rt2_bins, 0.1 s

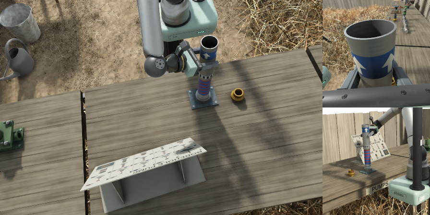R 517 45 305, -23 91 -35, 97 25 0, 59. Base. Camera 1102 -170 1124, -45 1 -89, 17 98 -8

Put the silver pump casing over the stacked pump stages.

0 128 128 123 128 128 128 157 128 128 128
